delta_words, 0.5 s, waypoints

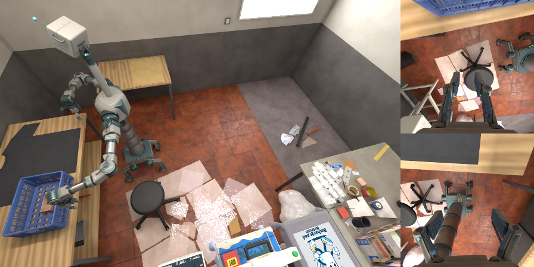R -1057 1336 1034, 1 100 -3, -35 3 94, 96. L -802 1324 250, 1 100 1, -5 -1 100, 32. Base. Camera 2041, 4 84 55, 100 -5 0

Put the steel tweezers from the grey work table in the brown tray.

R right 1 away 1 tipaway 0 L up 1 away 1 tipaway 0 B353494531
